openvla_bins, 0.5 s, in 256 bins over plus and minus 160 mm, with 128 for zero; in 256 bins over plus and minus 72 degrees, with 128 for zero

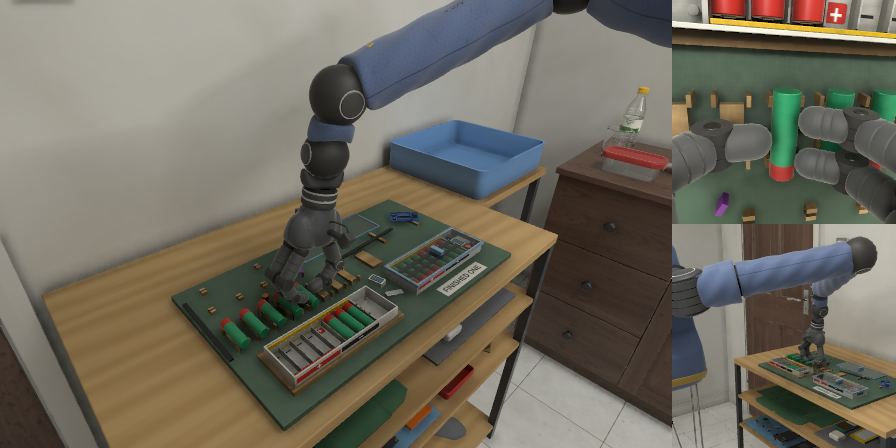R -57 130 760, -15 92 37, -72 15 -68, 16, tips 0 -20 158, 15 18 160, -15 18 160. Base. Camera 520, 1 -87 -50

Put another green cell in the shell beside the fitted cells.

128 128 128 128 128 128 0 128 130 127 128 126 128 128 126 128 128 128 128
